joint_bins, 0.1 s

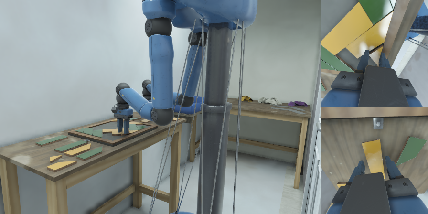R joints 6 4 105 0 -109 -105, 455 -252 25, 0 0 -100, 99 16 0, 62. L joints -17 -12 123 0 -111 -73, 342 136 32, 0 0 -100, -100 0 0, 33. Torso joints 746. Base. Camera -450 1064 388, 51 -84 -18, -85 -52 2

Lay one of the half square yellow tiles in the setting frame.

128 127 126 128 130 128 169 128 128 127 128 130 128 63 128 128 128 128
